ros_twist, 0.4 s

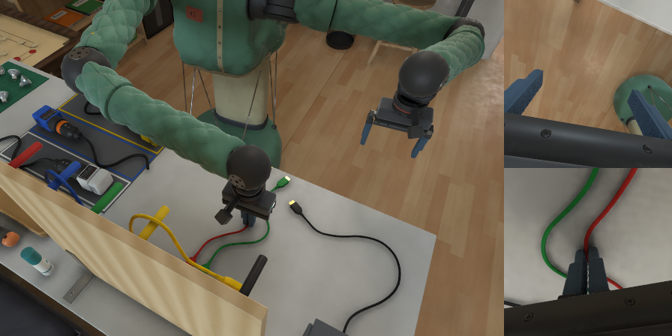R 745 379 12, 0 0 -100, -7 -100 0, 4. L 491 646 121, 0 0 -100, 0 -100 0, 110. Camera 1127 525 743, -58 -21 -79, -35 94 0

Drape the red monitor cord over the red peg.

right_twist: {linear: {x: 0.001, y: -0.010, z: 0.015}, angular: {x: -0.01, y: -0.01, z: -0.05}}
right_gripper: {position: 0.000}
left_twist: {linear: {x: 0.001, y: 0.000, z: -0.001}, angular: {x: 0.00, y: 0.00, z: 0.00}}
left_gripper: {position: 0.110}
